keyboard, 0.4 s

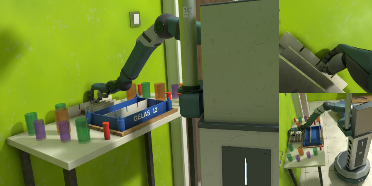R -267 360 1501, -45 81 38, -62 -58 53, 13, tips 15 33 125, 21 61 126, 4 61 125. Base. Camera 411, -2 22 98, 100 8 0

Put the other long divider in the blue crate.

> f5 x2 thumb 0 3 0 index 0 -3 0 middle 0 -2 0
